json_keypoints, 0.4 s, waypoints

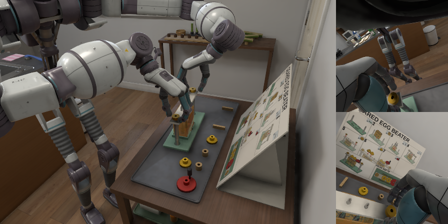R 636 103 153, 5 0 -100, 100 9 5, 35, tips 21 30 153, 34 85 154, 9 86 154. L 564 300 154, -4 -2 -100, 85 52 -5, 36, tips 21 -30 153, 33 -86 154, 9 -86 155. Base. Camera 1102 -402 605, -59 60 -54, 74 67 -6
{"right": {"points": [630.7, 103.3, 272.5, 608.9, 100.8, 151.3, 664.0, 105.6, 153.9], "thumb": [21.2, 29.8, 152.8], "index": [34.2, 85.0, 154.3], "middle": [9.4, 86.2, 154.3]}, "left": {"points": [569.0, 302.1, 273.4, 587.5, 314.0, 152.2, 539.7, 285.1, 155.0], "thumb": [21.1, -29.7, 153.0], "index": [33.3, -85.9, 154.3], "middle": [9.3, -86.0, 154.6]}, "base": [0.0, 0.0, 0.000]}

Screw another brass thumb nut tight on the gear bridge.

{"right": {"points": [630.8, 96.8, 274.2, 615.9, 81.4, 153.0, 653.2, 121.9, 155.7], "thumb": [21.1, 29.9, 152.8], "index": [34.2, 84.3, 154.3], "middle": [9.0, 86.3, 154.3]}, "left": {"points": [564.0, 306.0, 273.7, 572.4, 326.0, 152.4, 550.8, 274.4, 155.3], "thumb": [21.1, -29.2, 152.9], "index": [33.3, -85.8, 154.3]}, "base": [0.0, 0.1, 0.000]}
